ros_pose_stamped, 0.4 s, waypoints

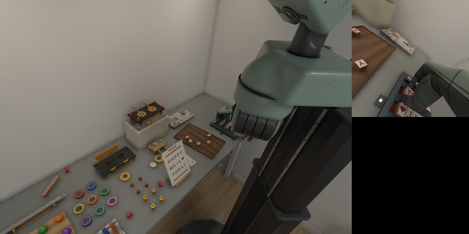R -83 -663 44, -1 -1 -100, 68 -73 0, 11, tips 20 35 149, 21 76 150, 8 54 75, -13 52 67. Base. Camera 328 411 931, -5 -79 -62, -100 2 5
pose: {position: {x: -0.0834, y: -0.6632, z: 0.0435}, orientation: {x: 0.930, y: 0.368, z: -0.008, w: 0.002}}
gripper: {position: 0.0113}
thumb: {thumb_x: 0.0198, thumb_y: 0.0346, thumb_z: 0.1485}
index: {index_x: 0.0211, index_y: 0.0759, index_z: 0.1500}
middle: {middle_x: 0.0079, middle_y: 0.0541, middle_z: 0.0753}
ring: {ring_x: -0.0134, ring_y: 0.0515, ring_z: 0.0672}
base: {forward: 0.0000, left: 0.0000, turn_left: 0.000}

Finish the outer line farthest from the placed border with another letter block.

pose: {position: {x: -0.0835, y: -0.6630, z: 0.0425}, orientation: {x: 0.930, y: 0.368, z: -0.008, w: 0.002}}
gripper: {position: 0.0148}
thumb: {thumb_x: 0.0198, thumb_y: 0.0324, thumb_z: 0.1485}
index: {index_x: 0.0211, index_y: 0.0780, index_z: 0.1500}
middle: {middle_x: 0.0079, middle_y: 0.0541, middle_z: 0.0752}
ring: {ring_x: -0.0134, ring_y: 0.0516, ring_z: 0.0672}
base: {forward: 0.0011, left: 0.0000, turn_left: 0.000}
